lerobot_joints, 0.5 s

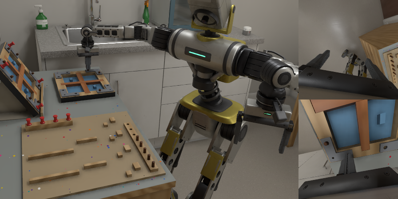R joints 107 124 -103 76 -103 87 -111, 86 -716 54, -3 -6 -100, 90 -43 0, 0. L joints 110 85 -92 120 -79 105 -119, 330 370 203, 0 0 -100, 42 -91 0, 110. Torso joints 367. Base. Camera 1069 596 671, -68 -58 -45, -67 74 6
{"right_j1.pos": 106.9, "right_j2.pos": 123.8, "right_j3.pos": -103.5, "right_j4.pos": 76.1, "right_j5.pos": -102.9, "right_j6.pos": 86.9, "right_j7.pos": -110.9, "right_grip.pos": 0, "left_j1.pos": 110.2, "left_j2.pos": 85.0, "left_j3.pos": -92.4, "left_j4.pos": 119.6, "left_j5.pos": -79.4, "left_j6.pos": 104.6, "left_j7.pos": -119.0, "left_grip.pos": 100, "t1.pos": 367.2, "forward.pos": 0.0, "left.pos": 0.0, "turn_left.pos": 0.0}

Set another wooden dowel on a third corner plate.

{"right_j1.pos": 106.9, "right_j2.pos": 124.0, "right_j3.pos": -101.6, "right_j4.pos": 95.2, "right_j5.pos": -103.2, "right_j6.pos": 92.3, "right_j7.pos": -103.3, "right_grip.pos": 19, "left_j1.pos": 110.1, "left_j2.pos": 85.0, "left_j3.pos": -92.5, "left_j4.pos": 119.7, "left_j5.pos": -79.5, "left_j6.pos": 104.4, "left_j7.pos": -119.0, "left_grip.pos": 100, "t1.pos": 369.2, "forward.pos": -0.1, "left.pos": -0.1, "turn_left.pos": 0.0}
